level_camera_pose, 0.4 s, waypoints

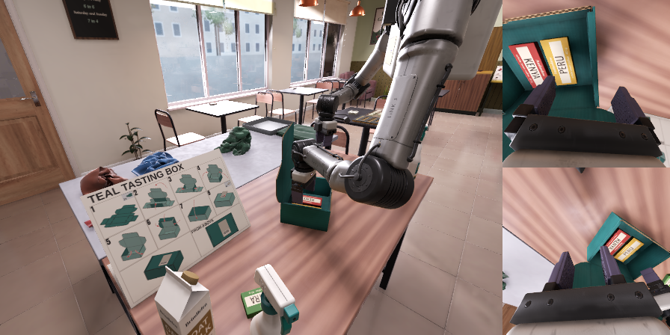R 324 370 1013, 0 100 0, 35 0 -94, 45. L 185 472 737, 4 100 -1, -60 2 -80, 92. Base. Camera 613, -1 44 90, 100 3 0
R581593503500600500535500406045 L546618434504600499440502420092 B500500500

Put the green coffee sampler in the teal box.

L538621406504600498406503466092
